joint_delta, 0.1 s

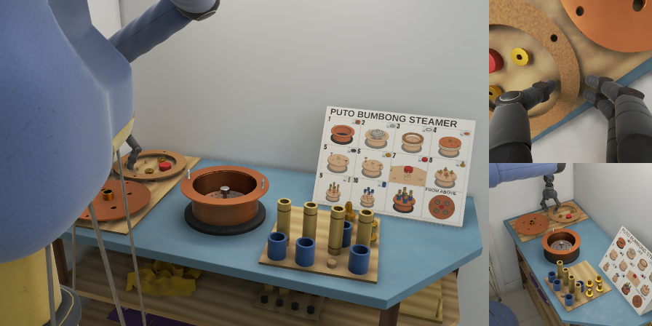R joints 78 1 -117 64 -61 0 32, 808 111 36, -1 -1 -100, -56 83 0, 50, tips 0 -37 176, 15 36 178, -15 36 178. Torso joints 907. Base. Camera -616 -450 696, 91 9 -40, 10 -100 0

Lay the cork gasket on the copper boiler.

R497500499497504497498501t500500500i500500500m500500500 B500500500
